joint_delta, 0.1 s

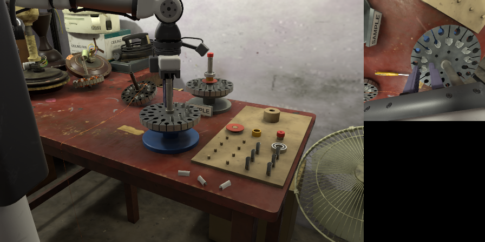R joints -47 99 95 114 84 83 -2, 684 -69 93, -1 3 -100, -90 -44 -1, 22. Torso joints 592. Base. Camera 9 -319 354, 87 28 -41, 30 -95 -1

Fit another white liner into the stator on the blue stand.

R508506490490489508510500
